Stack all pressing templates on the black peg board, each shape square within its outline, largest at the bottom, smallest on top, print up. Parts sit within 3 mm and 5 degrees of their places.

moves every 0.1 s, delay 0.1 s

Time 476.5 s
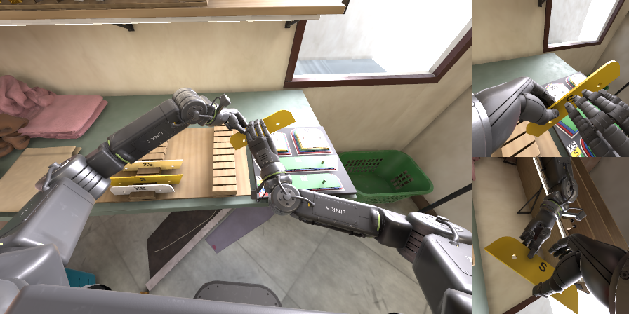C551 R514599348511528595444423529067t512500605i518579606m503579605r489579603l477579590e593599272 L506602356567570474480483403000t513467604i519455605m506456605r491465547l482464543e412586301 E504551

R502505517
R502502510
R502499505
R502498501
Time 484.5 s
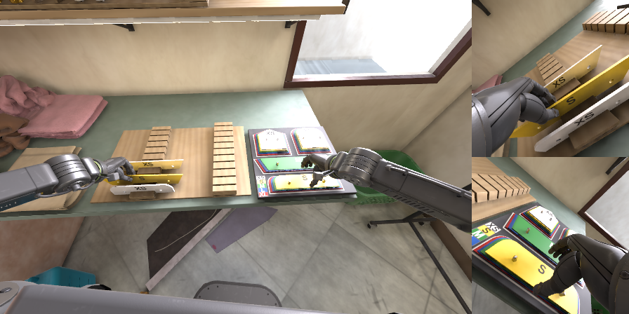C551 R557627333490599501492498600062t512502604i517576605m503576605r490577602l477577591e617576256 L409631334513599501505501400000t513466604i521455605m505455605r492466552l482467546e368556252 E504551

R486474505516495493500 L507453500r500500498l500500498
R484481506519495492500m500502500r500502500e496503506 L514450501499500499500
R484486506520495492500 L528454507498500495500
R484489505520494492500 L542462513497500491500t502484493r500499498l500499499
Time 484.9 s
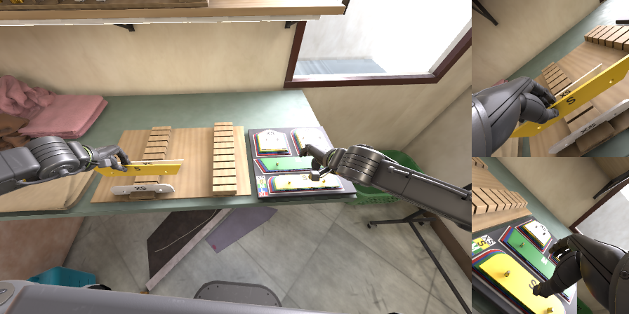C551 R553618335497598518487482597065t512501604i517578606m503579605r490579602l477580590e617575257 L412616334514599501505500400000t513466604i521455605m505455605r492466549l482467544e368551250 E504551

R484491505520494492500 L553473518496500487500
R484492505520494491500 L559480522496500484500
R483492505520495492500 L562485523495500482500
R482491504520494492500 L563488524495500482500e520535547
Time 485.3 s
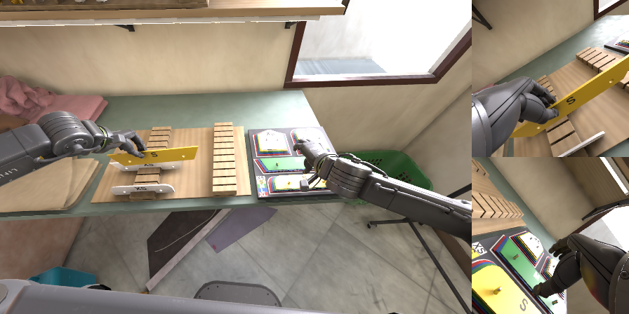C551 R547615339506591542476460589065t512500604i517578606m503579605r490579602l477580590e615580259 L432607341530595495504494400000t513466604i521455605m505455605r492465548l482466544e371562261 E504551

R482490503520495492500 L564490522495501483500
R481489501520495492500 L565492521496502484500
R480488500521495492500 L566493518497503485500
R478488499521495492500 L566494516497503486500
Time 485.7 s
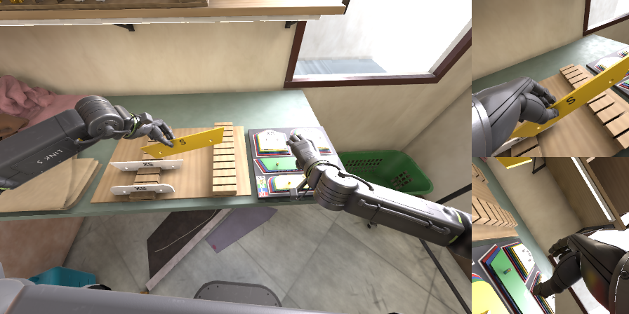C551 R542611340510580559468446578065t512500604i517578606m503579605r490579602l477580590e612583260 L451604347545589490502488401000t513466604i521455605m505455605r492465548l482466544e377569273 E504551

R477486498521495492500e488515506 L567495514497504487500i497510496m500507497r500499499l500499499
R476485496520495492500 L568496514497505487500
R474483495520495492500 L568497512497505488500
R473483493521495492500 L568497512498505489500
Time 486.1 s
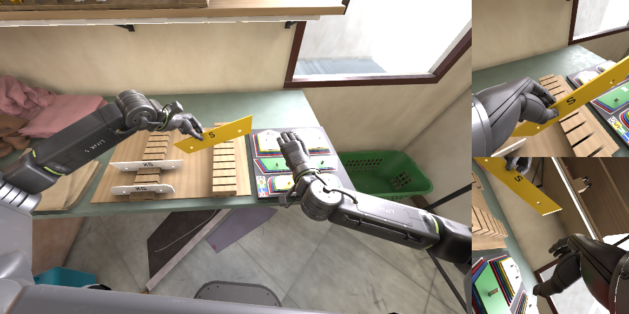C551 R534607340513563577458433562065t512500604i517578606m503579605r490579602l477580590e608589262 L473603352557580483495484402000t513466604i521455605m505455605r492465547l482465543e388578286 E504551

R472482493521495493500 L568497510498506489500
R472481493521495493500 L566498509498506490500
R473482496520495493500 L560498507499506491500
R474485500519496493500e484509513 L552499506499505493500
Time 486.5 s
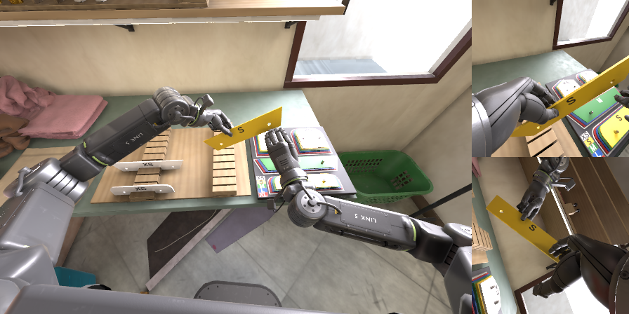C551 R524599339513539591448425540065t512500604i517578606m503579605r490579602l477580590e602596264 L498601355565572476484481403000t513466604i521455605m505455605r492465547l482465543e407584298 E504551

R480489507515497494500 L540499504500503494500
R485493512511497496500 L528499503500502496500
R492496511506498498500 L516499501500501497500
R496498506503499499500
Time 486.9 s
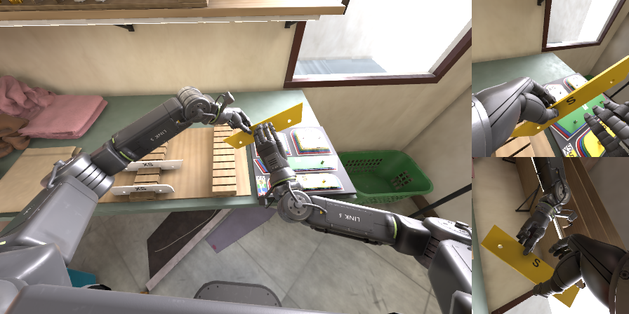C551 R518596342513526596443423528065t512500604i517578606m503579605r490579602l477580590e598597268 L509601356568568473480481404000t513466604i521455605m505455605r492465547l482465543e414586302 E504551

L502500499t503484494r499499500
hold
hold
hold
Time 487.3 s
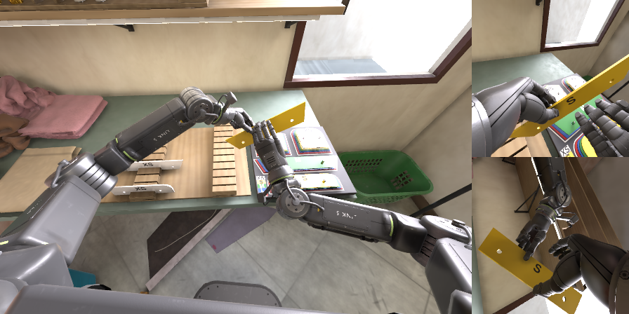C551 R518596343512524596442423527065t512500604i517578606m503579605r490579602l477580590e598597269 L510601356568568472480481404000t513467604i521455605m505455605r491464547l482465543e416586302 E504551

R498504504500501501500
R497507510499502503500
R498509518
R501508522499502502500
